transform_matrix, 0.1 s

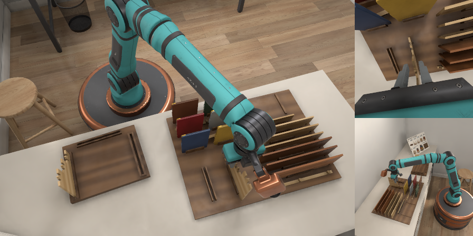R 814 148 124, 1 0 -100, 22 98 0, 26. Base. Camera 998 -154 930, -45 23 -86, 47 88 -1
matrix: -0.976 0.219 0.006 0.814 0.219 0.976 -0.002 0.148 -0.007 0.000 -1.000 0.124; gripper: 0.026
base: 0.000 0.000 0.000

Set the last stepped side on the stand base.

matrix: -0.974 0.227 -0.003 0.814 0.227 0.974 -0.001 0.147 0.002 -0.002 -1.000 0.100
